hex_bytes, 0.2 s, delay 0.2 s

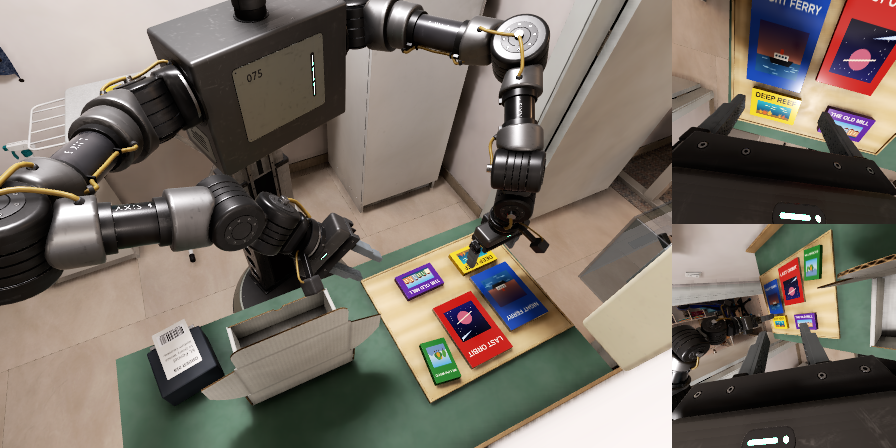R 43 596 368, 72 69 7, -64 70 -31, 43. L 360 781 515, 8 100 5, -90 9 -43, 102. Base. Camera 1755, -1 79 61, 100 2 0

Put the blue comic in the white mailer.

772772A2D8008008009BA91E7B38B080380B81712A800800800
